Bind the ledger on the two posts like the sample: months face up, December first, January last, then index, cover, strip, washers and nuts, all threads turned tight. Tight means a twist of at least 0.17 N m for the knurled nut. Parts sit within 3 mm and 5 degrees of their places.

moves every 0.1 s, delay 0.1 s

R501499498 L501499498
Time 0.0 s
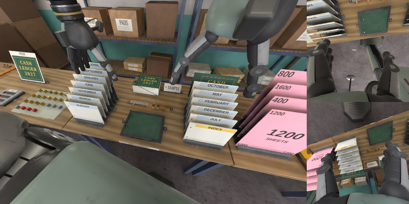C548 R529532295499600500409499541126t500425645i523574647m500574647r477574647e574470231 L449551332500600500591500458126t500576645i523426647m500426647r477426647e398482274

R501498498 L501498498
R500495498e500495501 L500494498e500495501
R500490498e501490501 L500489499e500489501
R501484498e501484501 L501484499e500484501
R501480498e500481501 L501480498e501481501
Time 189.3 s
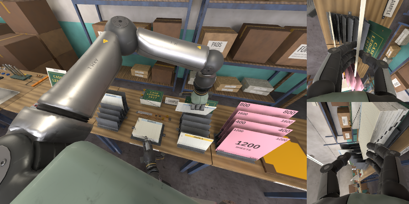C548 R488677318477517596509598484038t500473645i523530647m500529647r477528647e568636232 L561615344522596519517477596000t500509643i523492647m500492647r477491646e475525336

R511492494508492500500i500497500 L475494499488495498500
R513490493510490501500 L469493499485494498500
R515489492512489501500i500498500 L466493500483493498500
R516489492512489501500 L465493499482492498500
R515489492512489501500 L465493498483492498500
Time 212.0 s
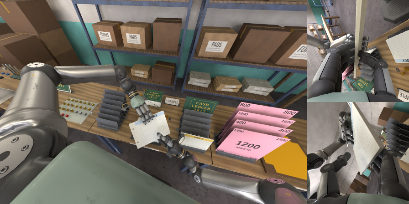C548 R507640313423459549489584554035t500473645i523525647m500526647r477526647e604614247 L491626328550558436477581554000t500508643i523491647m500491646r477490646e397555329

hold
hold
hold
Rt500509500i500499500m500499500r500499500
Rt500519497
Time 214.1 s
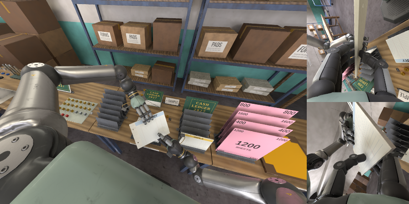C548 R507640313423459549490584554000t500511632i523527647m500527647r477527647e604614247 L491626328550558436476580554001t500510644i523491647m500491646r477491646e396555329

R503505494 Lt500501500i500499499m500499499r500499499
R503506493 L500498499m500499499
R503507494499501500500 L500493503501501500500t500505500i500495500m500495500r500495500
R501508496497503500500 L502487507503501500500t500509500i500492500m500493500r500493500
R498509501494506500500 L510485506506502501500i500493500m500494501
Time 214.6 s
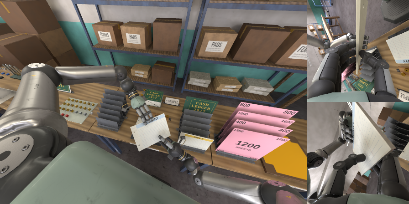C548 R509643311423460550490584553000t500509632i523526647m500526647r477526647e604615244 L491626328550558436477580555006t500512644i523488647m500488646r477489646e397555329

R494510507491509500500 L521488502510504502500t500507501
R491510512488511499500 L532491498513506502500t500503501
R491510514487513498500 L539494495515507502500t500500501m500499500e530488517
R490510514486513498500 L542495493517508502500t500499500r500499501
R490510514486513499500 L542496493518507503500
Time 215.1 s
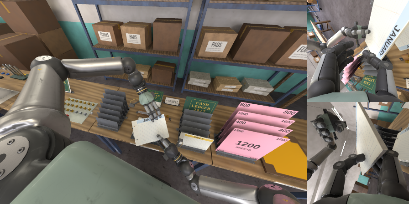C548 R505649317433471569500592538000t500509633i523526647m500527647r477526647e601618242 L504621329543571444481567571021t500521645i523482647m500483647r477483646e406550335

R489509516486513499500e486507503 L543496492518507503500
R488510515487513498500 L542496492518507502500
R489509516487513498500 L542496493518508502500
R489510515486513499500 L541498493517508502500
R489510515486513499500 L542503492517507502500e554485505
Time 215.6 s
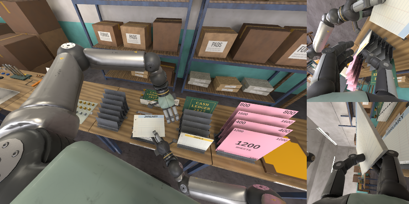C548 R500656326452493588508599513000t500509633i523526646m500526647r477526647e594623242 L526620326532588465490540591020t500520645i523481647m500482646r477482647e429543343

R490509515486513498500 L539511492516506502500
R490509515487512498500 L536519494515506502500
R491511512490510499500 L529524495513505502500
R493512508493507499500 L520520496509504501500
R496512503496503500500 L508508498
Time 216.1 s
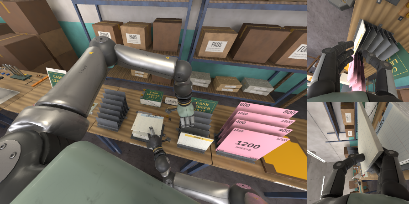C548 R494662335473516595511598486000t500509633i523526646m500526647r477526647e580628244 L546627324525596488501512599020t500520645i523481647m500482646r477482647e457539344

R498510501499501500500
R499506500
R499502499
hold
hold
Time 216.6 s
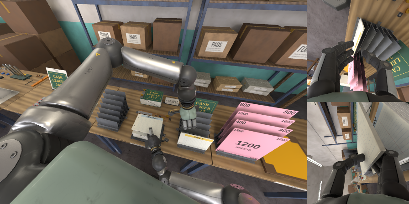C548 R494667337477520595511598482000t500509633i523526646m500526647r477526647e576630243 L549630323525596491502509600020t500520645i523481647m500482646r477482647e460540344

hold
hold
hold
hold
L499500499
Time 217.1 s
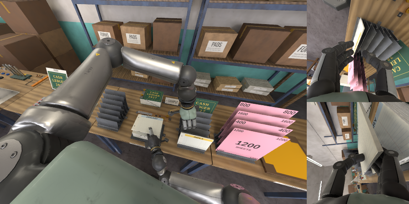C548 R494667337476520595510598482000t500508633i523526646m500526647r477526647e576630243 L548630323525596491502509600020t500520645i523481647m500482646r477482647e460540344

R499499499
hold
hold
R500499498
L501500498501500500500
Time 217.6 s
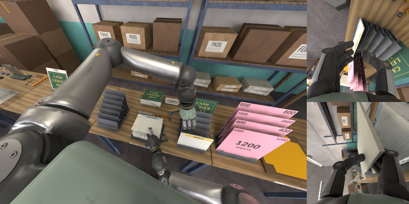C548 R493667337476520595511598482000t500509633i523526646m500526647r477526647e576630243 L548630324525596491502509600020t500520645i523481647m500482646r477482647e460540344

R500501498501500501500 L506505497503501500500
R501504498502499501500 L512512497505502501500
R501506498503499502500 L522522496509504501500
R502507498504499502500 L531530495513506502500
R501505498503499501500 L535535493515506502500e556512482
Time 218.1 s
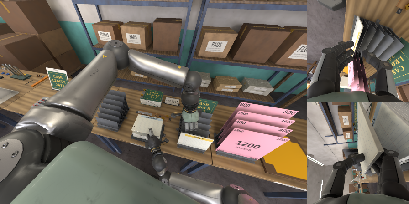C548 R494669336475517595509598485000t500508633i523526646m500526647r477526647e576630242 L554635323524597497505502600020t500520645i523481647m500482646r477482647e469542342

R501503498502499500500 L535535493515506502500e553514479
L528530495512505501500e543515480
L520525496509504501500
L511516498506502500500
L505510498503501500500
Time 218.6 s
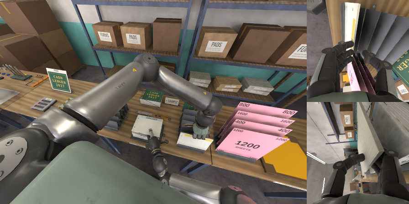C548 R493671336474514596508599488000t500509633i523526646m500526647r477526647e574631242 L569653321521596517516479597020t500520645i523481647m500482646r477482647e492549332

L501505499
hold
hold
hold
R499500500 L499504498
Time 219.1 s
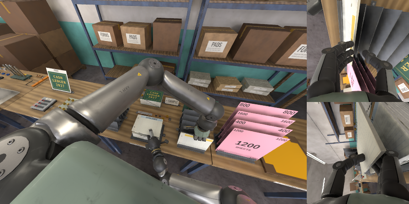C548 R494672336474514595508599488000t500509633i523526646m500526647r477526647e574631242 L571656320521596519517477596020t500520645i523481647m500482646r477482647e495551331

R499501500 L499511496
R499501500499499500500 L499517495
R499502500 L499521495
R500503500 L499521496
R499504499 L499518496
